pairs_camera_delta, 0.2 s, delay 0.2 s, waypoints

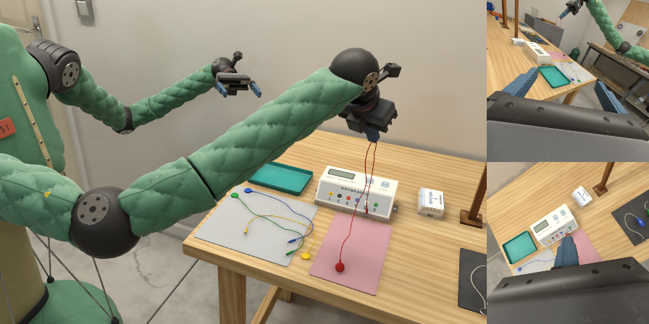R 284 -57 925, 40 50 76, 70 36 -61, 0. L -5 -228 1400, 34 55 -76, -93 5 -37, 110. Camera 693, 0 -86 -51

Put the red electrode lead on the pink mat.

R: position x=-38 y=+74 z=-38 rotation rx=+0.1 ry=-0.2 rz=-0.5 | L: position x=+0 y=+0 z=+0 rotation rx=+0.0 ry=+0.0 rz=-0.1
